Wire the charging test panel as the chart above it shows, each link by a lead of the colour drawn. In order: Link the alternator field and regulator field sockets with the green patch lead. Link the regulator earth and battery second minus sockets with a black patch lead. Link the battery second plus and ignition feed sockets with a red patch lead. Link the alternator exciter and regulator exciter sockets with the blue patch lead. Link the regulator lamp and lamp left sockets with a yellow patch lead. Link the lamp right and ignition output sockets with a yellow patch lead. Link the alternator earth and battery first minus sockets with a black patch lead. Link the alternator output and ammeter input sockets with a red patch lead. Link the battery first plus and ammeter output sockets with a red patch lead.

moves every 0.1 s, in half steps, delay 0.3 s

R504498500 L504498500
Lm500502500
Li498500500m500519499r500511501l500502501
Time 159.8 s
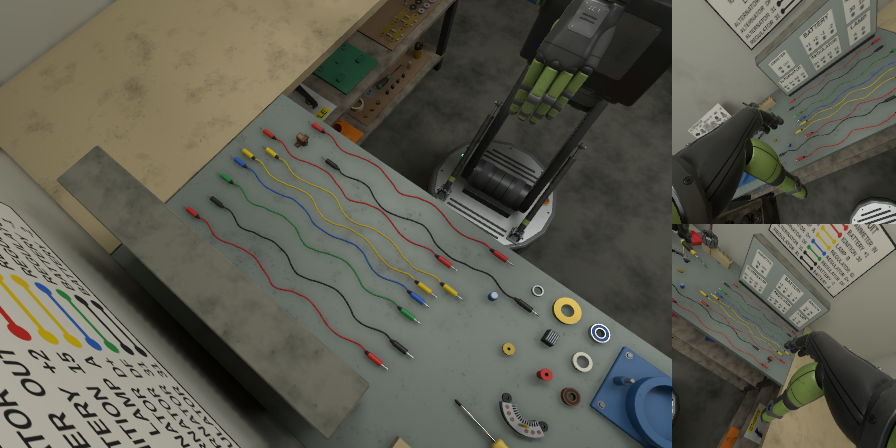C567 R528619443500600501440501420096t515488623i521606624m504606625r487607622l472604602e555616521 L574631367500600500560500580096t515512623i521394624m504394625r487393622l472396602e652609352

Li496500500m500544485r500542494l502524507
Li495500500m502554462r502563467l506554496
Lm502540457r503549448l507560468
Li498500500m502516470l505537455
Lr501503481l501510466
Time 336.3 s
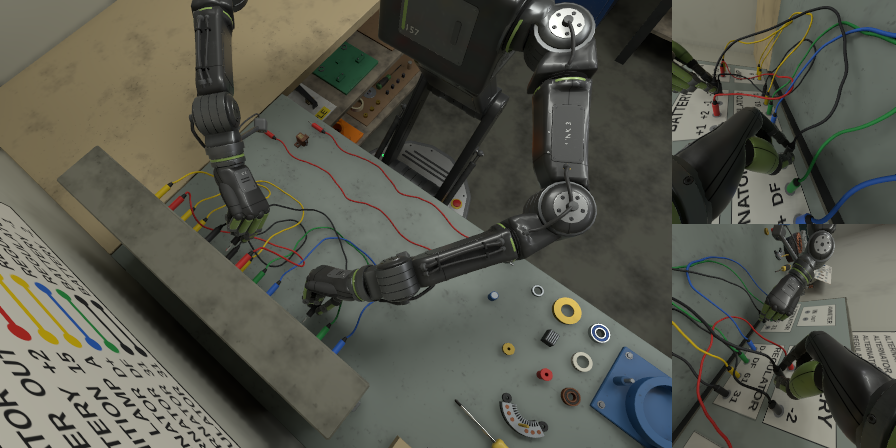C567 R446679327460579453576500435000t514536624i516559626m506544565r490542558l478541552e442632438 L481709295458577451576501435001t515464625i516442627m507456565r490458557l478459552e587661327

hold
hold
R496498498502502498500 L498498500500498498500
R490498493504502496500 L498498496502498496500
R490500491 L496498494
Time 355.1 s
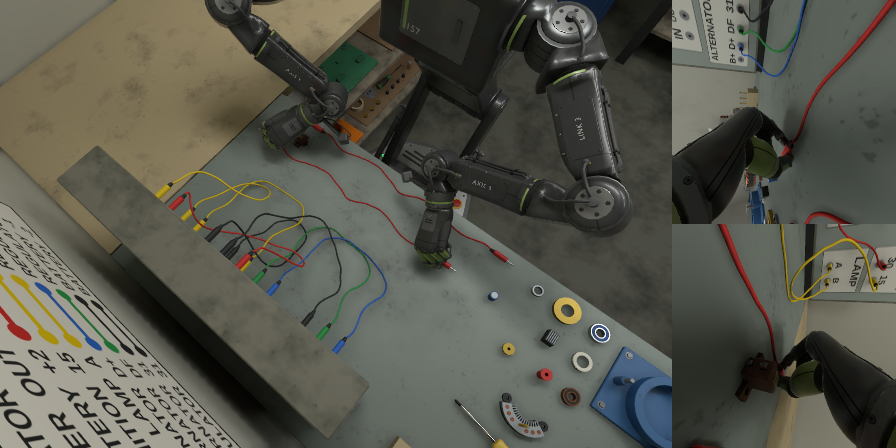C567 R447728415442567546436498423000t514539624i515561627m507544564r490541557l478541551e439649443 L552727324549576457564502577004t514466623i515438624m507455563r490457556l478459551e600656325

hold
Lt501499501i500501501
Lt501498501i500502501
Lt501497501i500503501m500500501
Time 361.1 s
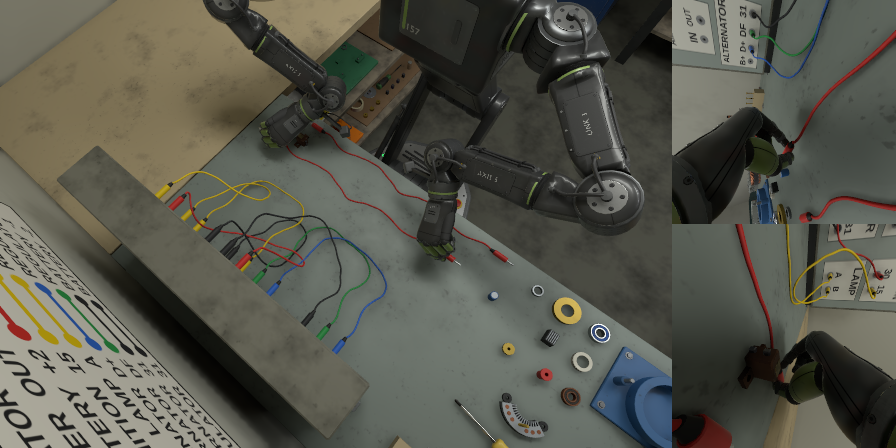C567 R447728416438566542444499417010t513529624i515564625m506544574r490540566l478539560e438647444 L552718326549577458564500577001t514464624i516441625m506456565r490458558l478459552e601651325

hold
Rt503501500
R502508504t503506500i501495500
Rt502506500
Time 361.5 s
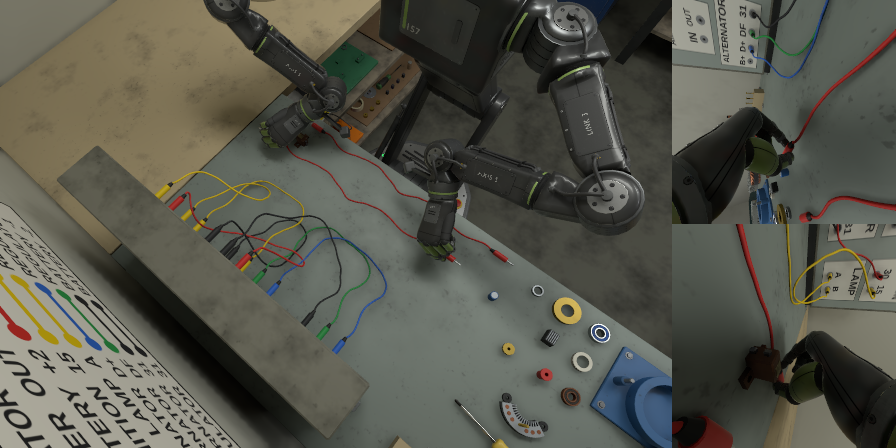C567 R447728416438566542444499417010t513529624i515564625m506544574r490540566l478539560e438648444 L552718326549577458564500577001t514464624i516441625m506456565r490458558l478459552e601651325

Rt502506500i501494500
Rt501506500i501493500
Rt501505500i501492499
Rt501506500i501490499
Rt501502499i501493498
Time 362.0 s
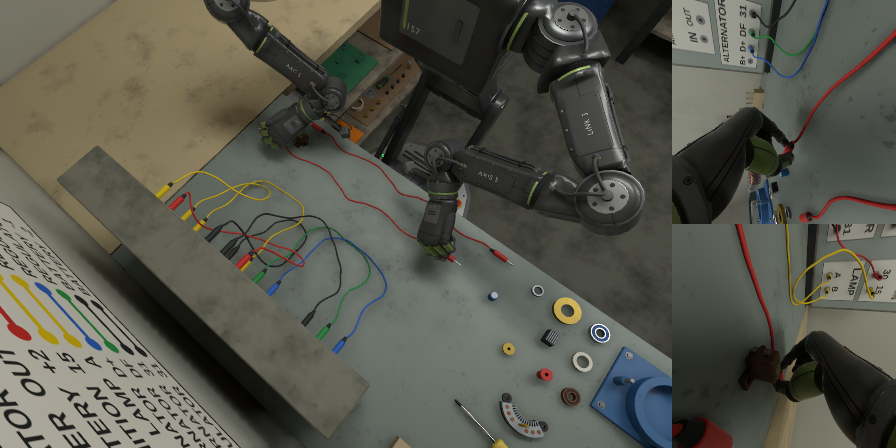C567 R447728415438566542444499417005t514533625i515563626m506544574r490540566l478539560e438648444 L552718326549577458564500577001t514464624i516441625m506456565r490458558l478459552e601651325

Rt502506498i502489497m500500499r500500499l501500499
Rt502510496i503485495m500500497r500500497l501500497
Ri503484495
Rt502510497m500500497r500500497l501500497
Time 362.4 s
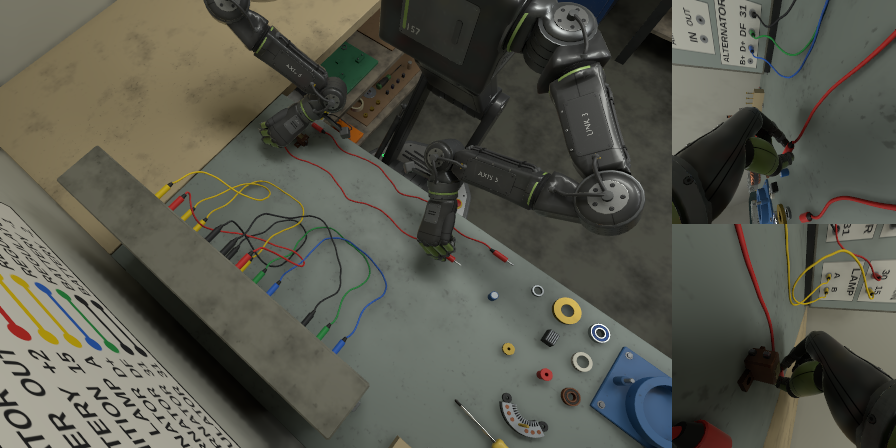C567 R447728415438566541444499417001t514536625i515561627m506544574r490540566l478539560e438648444 L552719326549577458564500577001t514464624i516441625m506456565r490458558l478459552e601651325

Rm500500497r500500497l501500497
Rm500500497r500500497
Rt501509497i503484495m500500497r500500497l500500498
Rm500500497r500500497l500500498
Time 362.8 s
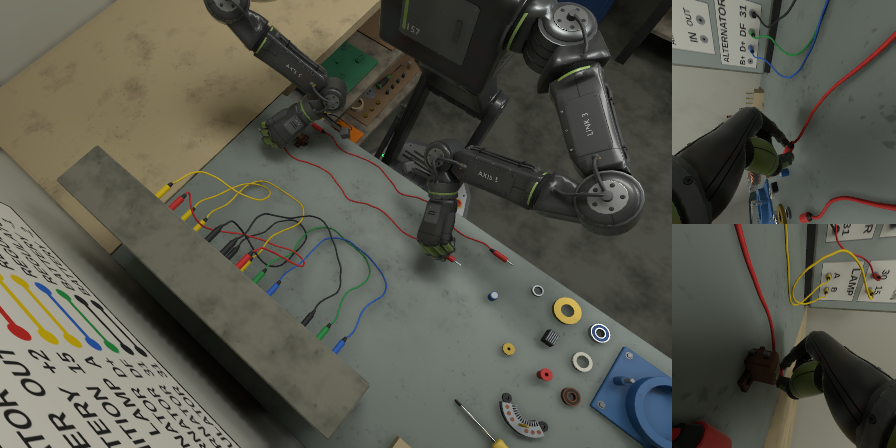C567 R447728415437566541444498417000t514538624i515560627m506544571r490540563l479539557e438648444 L552718326549577458564500577001t514464624i516441625m506456565r490458558l478459552e601651325

R502508508t501511497i503482494m500500497l500501498
R502498508t502512496i504480493m500500497r500501498
R504482508m500500497l500501499
R506460506t502514495i503481493l500501499
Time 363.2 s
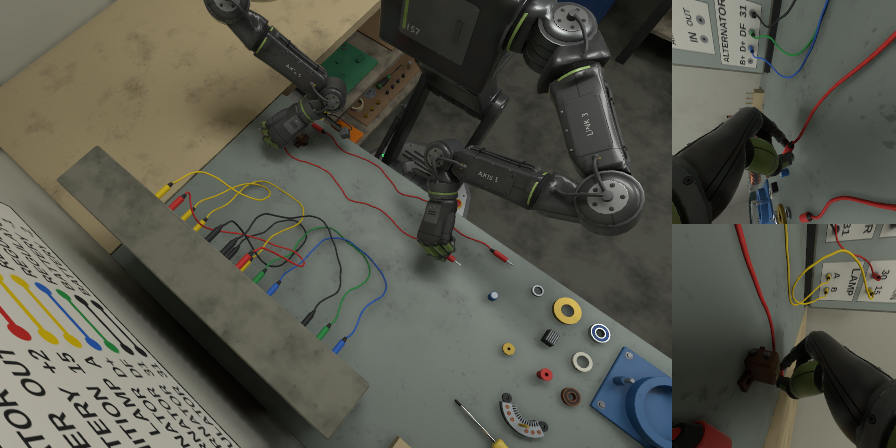C567 R447728415437566541444498417000t514538624i515561627m506544567r490540559l479539554e438648444 L552718326549577458564500577001t514464624i516441625m506456565r490458558l478459552e601651325

R510448503t501511497i500487496m500501498r499501499
R508464502t502507498i500491497m500501499l500501499
R504486502t502508498m500500501r499502500l500501500
Rr500501501l500500501
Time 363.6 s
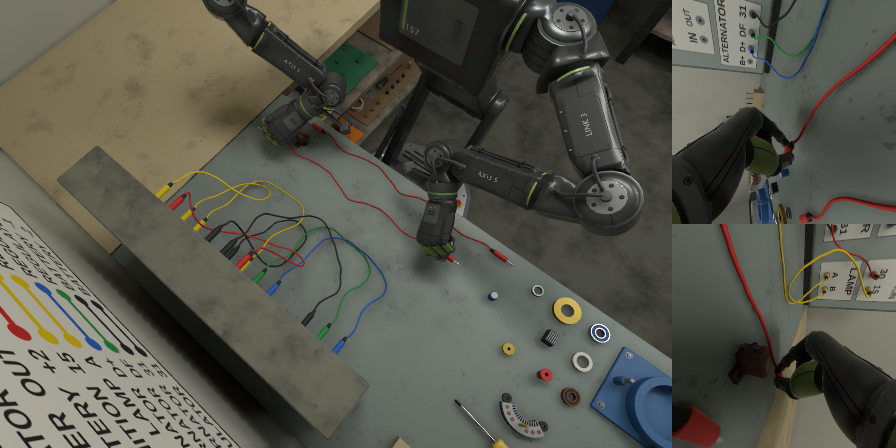C567 R447724416439567542444500417000t514536625i517558627m506544564r491541557l479540552e437645446 L551718326549576458564500577001t514464624i516441625m506456565r490458558l478459552e601651325

Rt501509497m500500502
R500498502 L500496502
R494474498e500474504 L492472500500504500500
R488444491 L484442497500510500500
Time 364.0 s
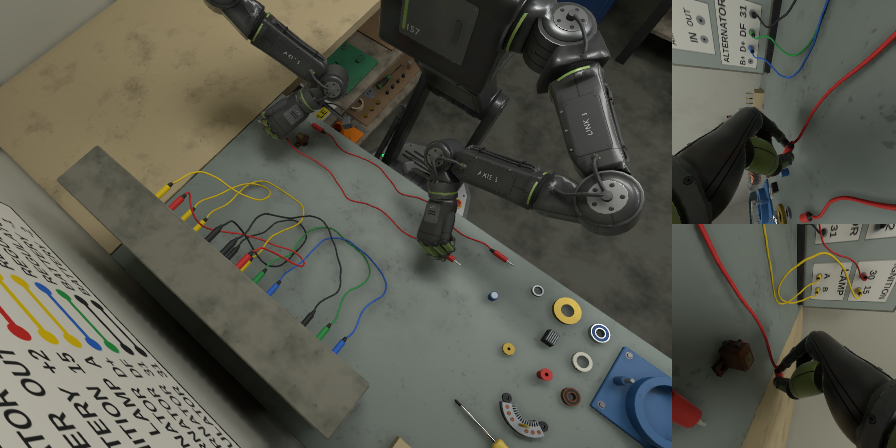C567 R448720416439567542444500417001t514535625i516558626m506544564r490542557l478541552e437642446 L552718326549577458564500577001t514464624i516441625m506456565r490458558l478459552e601651325

R485420483 L476420495502518498500
R483408477 L470410490506528494500
R485410471500496500500e505436524 L471414486510534493500
R492420466500490500500e509442516 L473424483513534491500t500493498i501507498m500500501
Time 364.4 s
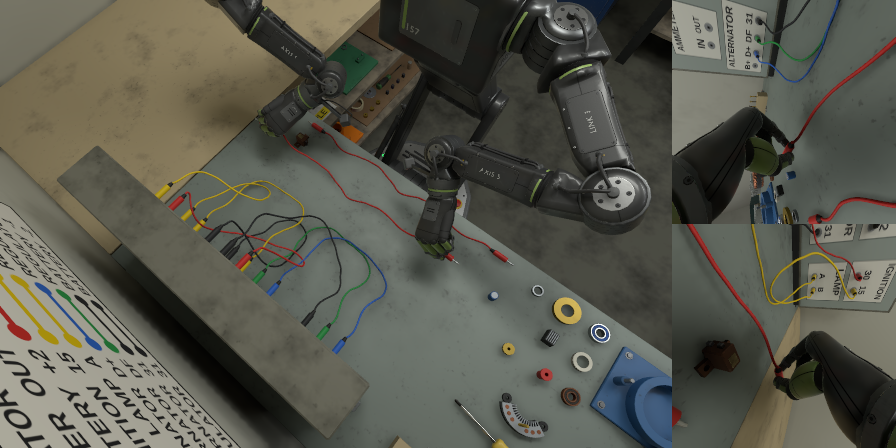C567 R447714415439567542444500417001t514535625i516558626m506545565r490542558l478541552e437637448 L550712325548577457567500574001t514464624i516441625m506456565r490458558l478459552e602647325

R500430462502482498500 L475438479516532491500t500492498i501509497
R506438458504474496500 L475446477518532491500t501490498i502510497m500500499r500499499
R511442450506470494500 L475452475518532491500t501489497i502511496l500499499
R515444447508466492500t502510498i501492498 L473460473518532491500t502488496i502512496m500499498
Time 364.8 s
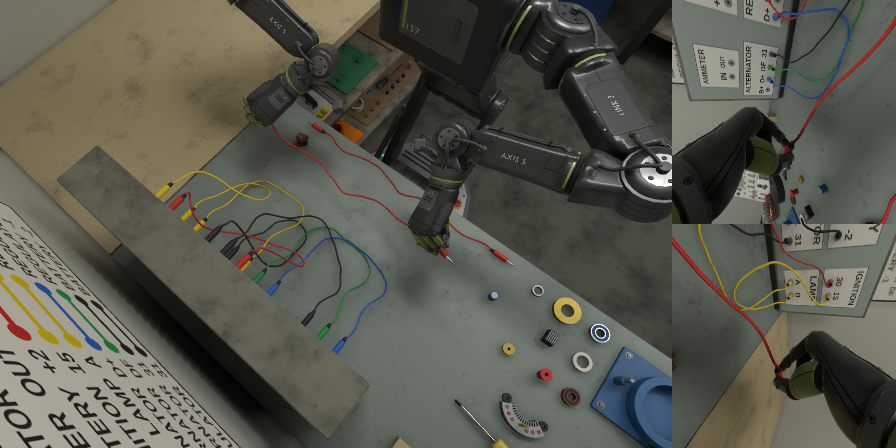C567 R444695408437567540447500415001t514535625i516558626m506545565r490542558l478541552e437624454 L543694322541578452582492556001t514464624i516441625m506456565r490458558l478459552e610636326

R519450445511466489500 L475468471516530495500t502486495i502514495r500500499
R519456443511466485500t502511497i501490497e510472509 L477472471516528497500e510488505
R521460441509466484500t502511496i502487496 L479478471514528499500e506488504
R523462441509468484500t502512496i502486495m500500499r500500499l500500499 L479482471510526503500r500499499e504496502
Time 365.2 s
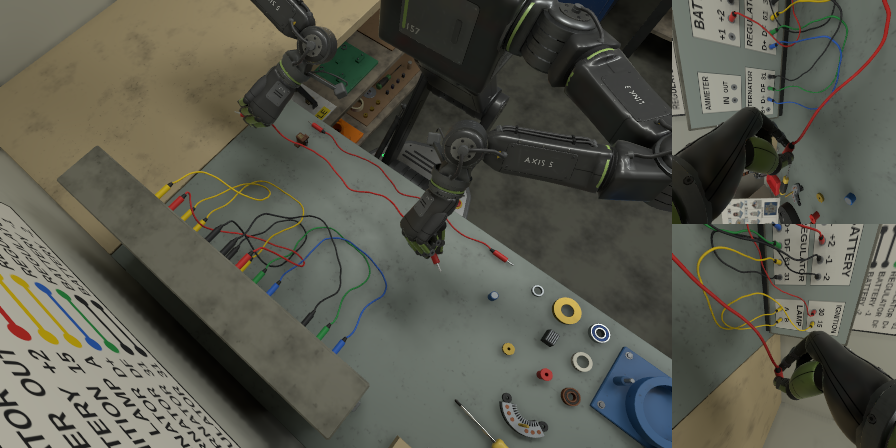C567 R446683396433568529467507406001t514535625i516558627m506545565r490542558l478541552e439616457 L537684316535582455592479533000t514463624i516441625m507455564r490457557l478458552e616631328

R527466441509468482500t502514495i502485494m500500498r500501498 L479488471508526506500e504508500
R529468439505466482500t502515495i502484494l500501499 L479490471506526506500
R531472438501466484500i503484494 L481496471504526508500
R531472436499464486500 L479502471501528512500
